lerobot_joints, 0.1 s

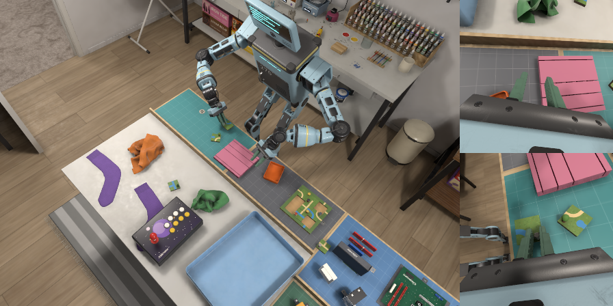R joints 76 35 -70 101 -96 58 -38, 462 -31 54, -2 65 -76, 100 3 0, 14. L joints 84 68 -77 117 -136 53 50, 545 319 107, 64 -12 -76, -17 -98 0, 35. Torso joints 442. Base. Camera 1370 892 1624, -41 -39 -83, -74 67 5
{"right_j1.pos": 75.9, "right_j2.pos": 35.1, "right_j3.pos": -70.4, "right_j4.pos": 101.0, "right_j5.pos": -95.8, "right_j6.pos": 58.3, "right_j7.pos": -37.9, "right_grip.pos": 12, "left_j1.pos": 83.9, "left_j2.pos": 68.3, "left_j3.pos": -76.8, "left_j4.pos": 116.7, "left_j5.pos": -135.6, "left_j6.pos": 52.7, "left_j7.pos": 50.4, "left_grip.pos": 32, "t1.pos": 442.2, "forward.pos": 0.0, "left.pos": 0.0, "turn_left.pos": 0.0}

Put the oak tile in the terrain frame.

{"right_j1.pos": 78.5, "right_j2.pos": 38.9, "right_j3.pos": -70.2, "right_j4.pos": 105.3, "right_j5.pos": -95.3, "right_j6.pos": 58.2, "right_j7.pos": -31.9, "right_grip.pos": 0, "left_j1.pos": 86.9, "left_j2.pos": 64.5, "left_j3.pos": -79.5, "left_j4.pos": 118.2, "left_j5.pos": -133.5, "left_j6.pos": 52.0, "left_j7.pos": 45.6, "left_grip.pos": 32, "t1.pos": 442.0, "forward.pos": 0.1, "left.pos": 0.2, "turn_left.pos": 0.0}
